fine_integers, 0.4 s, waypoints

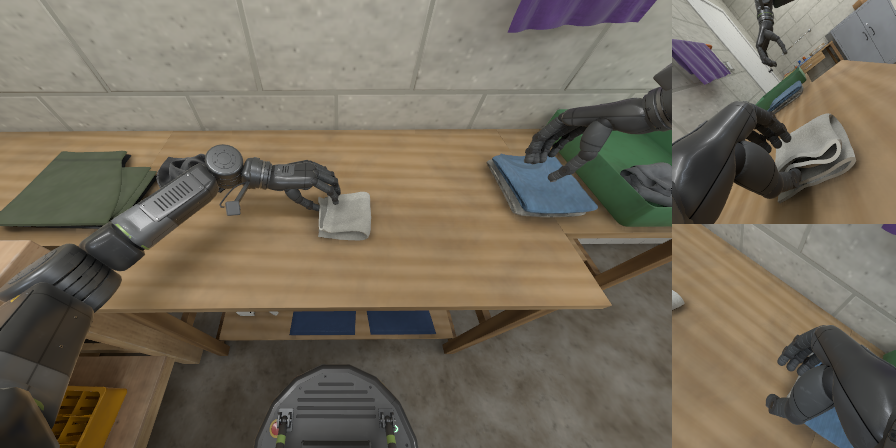R 502 -388 962, -14 24 -96, 98 20 -9, 40, tips 15 19 124, 21 74 125, 4 75 125, -13 75 122, -28 77 109. L 524 25 831, 2 -57 -82, -3 82 -57, 36, tips 15 -21 124, 21 -72 126, 4 -72 125, -13 -73 122, -28 -75 109. Base. Head 0 46. Camera 144 -2 1270, 59 0 -81, 0 -100 0
50164,-38769,96176,-18307,-22208,-1367,3990,1506,1948,12414,2074,7411,12541,388,7467,12515,-1292,7528,12165,-2756,7668,10908,52381,2497,83121,-498,29822,-9407,3580,1485,-2145,12449,2127,-7225,12567,425,-7225,12511,-1286,-7257,12195,-2783,-7465,10893,0,0,0,8,7988

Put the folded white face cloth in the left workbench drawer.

50156,-38775,96182,-18307,-22209,-1365,4008,1517,1929,12416,2071,7417,12538,391,7474,12512,-1289,7535,12161,-2750,7739,10903,52269,6202,85090,-1107,30315,-7665,3570,1474,-2160,12448,2144,-7258,12586,421,-7231,12507,-1225,-7229,12194,-2775,-7472,10890,-22,-6,1,-21,7985
